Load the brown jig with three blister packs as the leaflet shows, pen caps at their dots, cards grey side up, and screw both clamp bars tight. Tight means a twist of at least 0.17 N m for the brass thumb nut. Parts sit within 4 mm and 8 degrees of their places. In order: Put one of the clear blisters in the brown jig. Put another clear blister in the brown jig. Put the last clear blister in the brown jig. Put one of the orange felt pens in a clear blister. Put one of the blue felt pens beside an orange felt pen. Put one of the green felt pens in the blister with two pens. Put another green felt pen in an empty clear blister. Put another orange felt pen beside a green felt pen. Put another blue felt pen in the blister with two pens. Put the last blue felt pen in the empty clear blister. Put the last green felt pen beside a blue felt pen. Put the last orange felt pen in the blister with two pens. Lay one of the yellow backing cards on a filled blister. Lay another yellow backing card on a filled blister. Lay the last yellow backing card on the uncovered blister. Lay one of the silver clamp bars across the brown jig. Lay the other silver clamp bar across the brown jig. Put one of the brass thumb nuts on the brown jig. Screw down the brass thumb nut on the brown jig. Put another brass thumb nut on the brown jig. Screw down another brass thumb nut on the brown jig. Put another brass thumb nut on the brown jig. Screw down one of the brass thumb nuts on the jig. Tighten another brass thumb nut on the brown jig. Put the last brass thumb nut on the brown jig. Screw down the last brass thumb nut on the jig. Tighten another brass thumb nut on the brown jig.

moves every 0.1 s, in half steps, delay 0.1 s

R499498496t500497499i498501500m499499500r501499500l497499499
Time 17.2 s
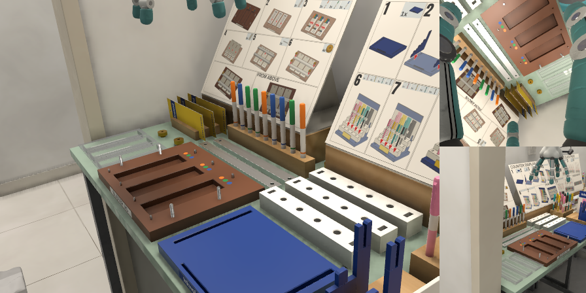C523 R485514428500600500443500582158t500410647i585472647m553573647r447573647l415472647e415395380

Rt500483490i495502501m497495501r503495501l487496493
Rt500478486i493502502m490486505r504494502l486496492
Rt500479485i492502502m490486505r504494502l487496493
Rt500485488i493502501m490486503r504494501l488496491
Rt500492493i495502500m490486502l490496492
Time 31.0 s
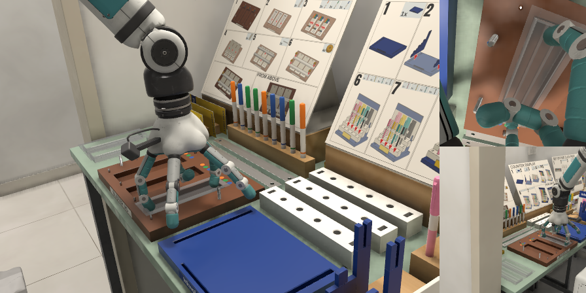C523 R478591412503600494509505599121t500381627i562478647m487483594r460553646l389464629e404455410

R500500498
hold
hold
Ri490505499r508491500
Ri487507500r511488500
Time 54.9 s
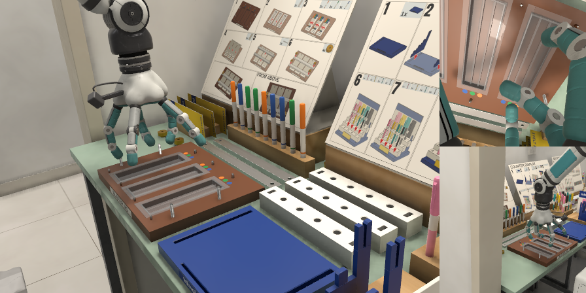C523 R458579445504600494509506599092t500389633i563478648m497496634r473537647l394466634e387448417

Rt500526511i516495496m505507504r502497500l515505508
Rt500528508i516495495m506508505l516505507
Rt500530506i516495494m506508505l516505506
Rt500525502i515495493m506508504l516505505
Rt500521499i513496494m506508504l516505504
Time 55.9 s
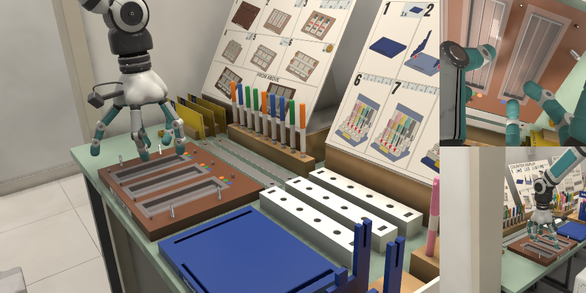C523 R458579445504600494509506599054t500456649i601467635m512517644r477532647l438480651e387448417

R509490514518532478500i505498497m507509502l516505499
R513486524528546470500i505499497m505507501l516505498
R512486526532552469500i505499497l516505497
R513488526535554472500i504499497l515505496
R516488527538552476500l515505495
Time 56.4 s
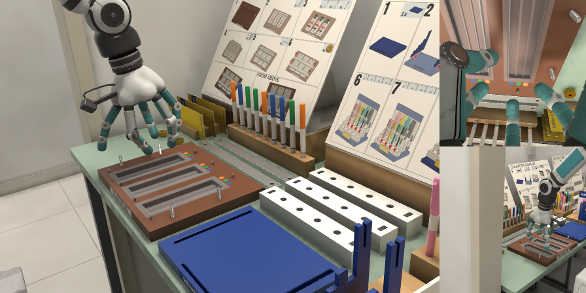C523 R461576450523597507537485592061t500461647i609465631m522530646r477532647l464488649e379446414

R516488527540550477500l515505494
R516488527543550479500l514505493
R516488529545550482500l514505493
R516488529548546486500l513504492
R516488529549544488500l513504491
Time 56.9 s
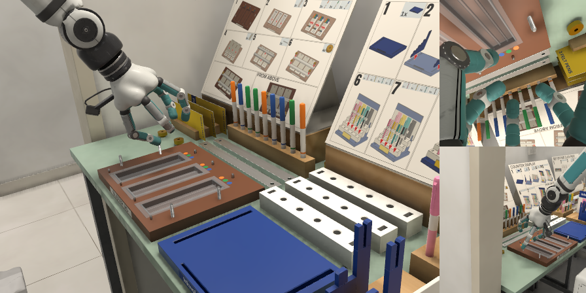C523 R467573458549584524566446552061t500461647i610464630m522531646r477532647l486495641e375445412

R514488530553542489500l512504490
R515488532555540491500l511504490
R517488531556538493500l511504489
R519490531558536494500l510503489
R519488531560534494500l509503488
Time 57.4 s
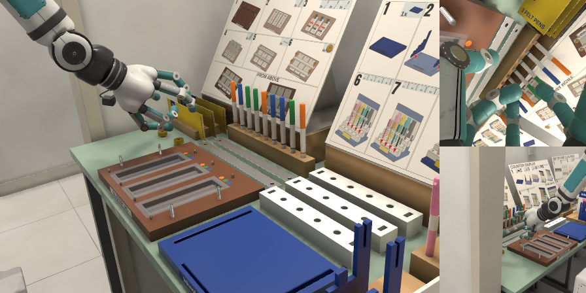C523 R472569467569563537570429493061t500461647i610464630m522531646r477532647l504501626e379446415

R521488530562530495500l509503488
R521488532563528497500l508503488
R523490530565524499500l507502487
R524494530565522499500l506502487
R528500527567520496500l504501489
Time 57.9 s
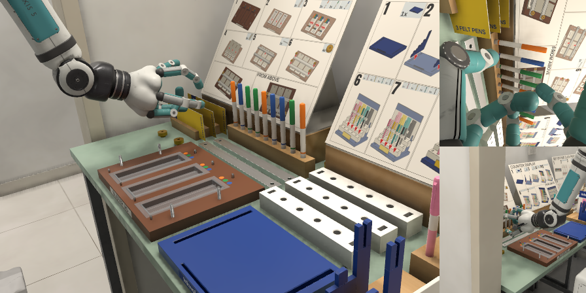C523 R478566476582537544557448437061t500461647i610464630m522531646r477532647l517506609e390451424

R532502524567518496500l502501491
R537508523563514497500l500500493
R546512523556510497500l500500495
R541512518542508495500
R522506508520504498500
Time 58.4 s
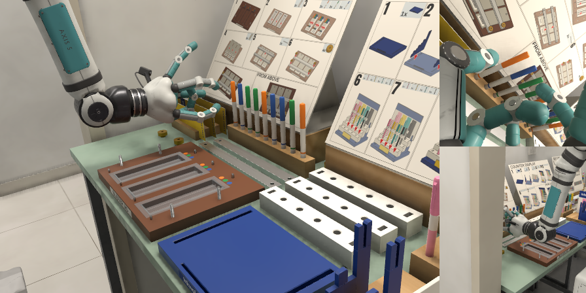C523 R488567483589509545545493411061t500461647i610464630m522531646r477532647l520507595e408464438

R504498501l500500499
hold
hold
Rt500514500m496494502r504494502
hold
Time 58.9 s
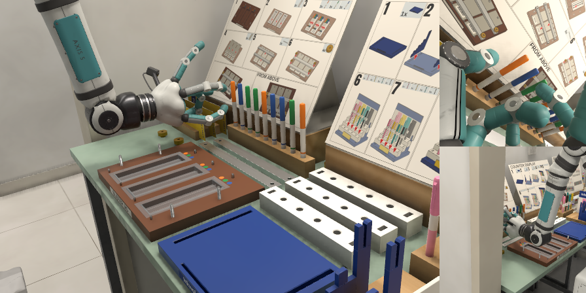C523 R491567485590504544544500410061t500461647i610464630m522531646r477532647l520507593e411467440

hold
Rm495493500r506492500
Rm494492499r506491499
Rm494492498r507491498
hold
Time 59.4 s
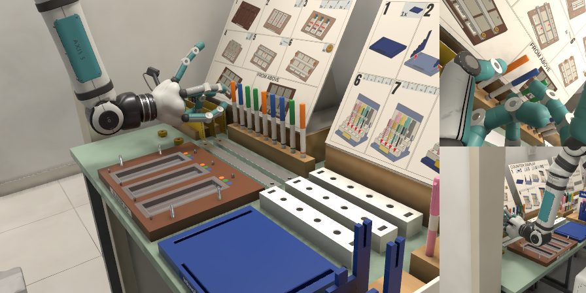C523 R491567485590504544544500410037t500475647i610464630m516522648r484522649l520507593e411467440

hold
hold
R524498509
R545500519
R544500517
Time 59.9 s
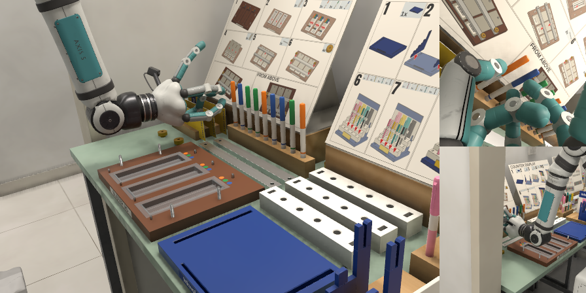C523 R493567486590504544544500410028t500475647i610464630m512517647r488517647l520507593e412468440

R529500510
R515498505
hold
hold
hold
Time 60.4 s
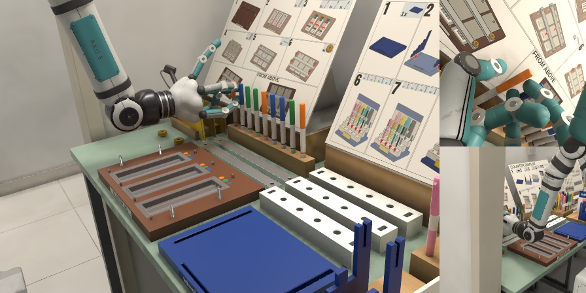C523 R500568489590504544544500410028t500475647i610464630m512517647r488517647l520507593e414470441

Rt500510501m496494500r504494500
hold
Rt500511501m496494500r504494500
Rt500508499m497496500
hold
Rt500505498r501498499
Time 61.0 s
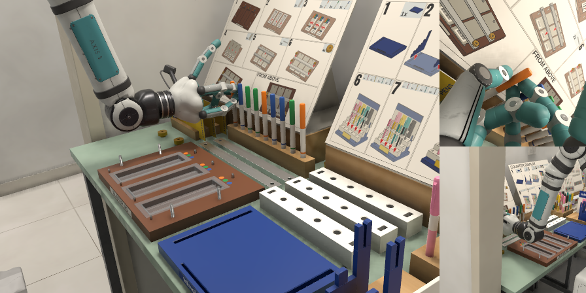C523 R500568489590504544544500410011t500487648i610464630m508511647r492511647l520507593e414470441

Rt500506497m498497499r502497498
Rt500508495m497496497r503495497
Rt500509494m497495496r503494496
Rt500510494m497494496r503493496
Rt500510494m496493495r504492495
